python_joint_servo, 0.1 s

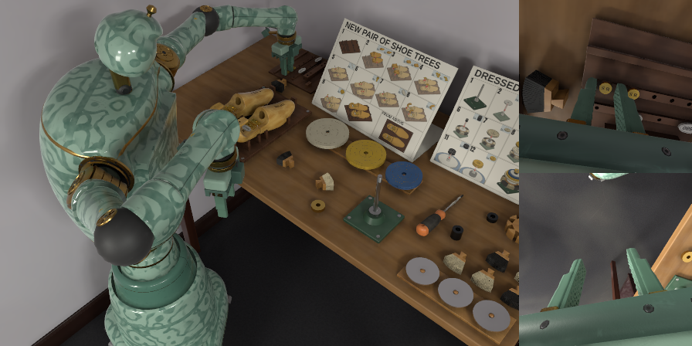R joints 143 49 -107 130 -89 104 -133, 338 -185 1120, -1 0 -100, 7 100 0, 53. L joints 68 82 -72 59 121 -92 -33, 388 685 878, 0 -1 -100, 60 80 -1, 23. Torso joints 300. Base. Camera 562 -941 1982, -13 70 -71, 99 13 -6
right.servo_j([2.501, 0.853, -1.869, 2.261, -1.557, 1.821, -2.329])
right.gripper.move(0.053)
left.servo_j([1.187, 1.425, -1.255, 1.027, 2.109, -1.612, -0.585])
left.gripper.move(0.023)
torso.move(0.300)
base.move(0.000, 0.000, 0.000)

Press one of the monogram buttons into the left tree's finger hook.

right.servo_j([2.501, 0.851, -1.869, 2.260, -1.556, 1.821, -2.328])
left.servo_j([1.176, 1.417, -1.257, 1.015, 2.107, -1.594, -0.598])
